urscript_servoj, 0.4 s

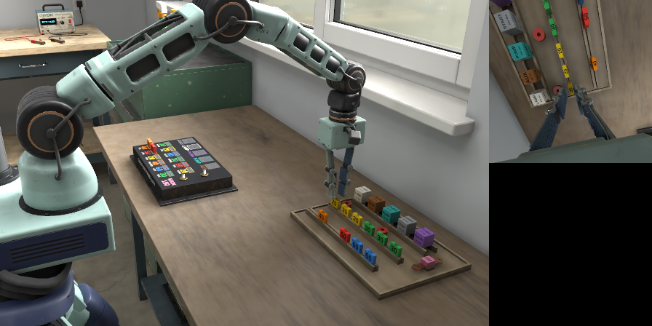R joints 4 57 10 67 -11 57 -82, 662 11 72, 0 -1 -100, -100 1 0, 21. Torso joints 370. Base. Camera -14 -897 645, 38 83 -41, 91 -42 0
servoj([0.0691, 0.9939, 0.1720, 1.1610, -0.1873, 0.9983, -1.4380])
rq_move(217)
set_torso([0.370])
set_base([0.000, 0.000, 0.0000])

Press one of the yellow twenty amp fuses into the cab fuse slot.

servoj([0.0694, 1.0223, 0.1692, 1.1663, -0.1915, 0.9646, -1.4361])
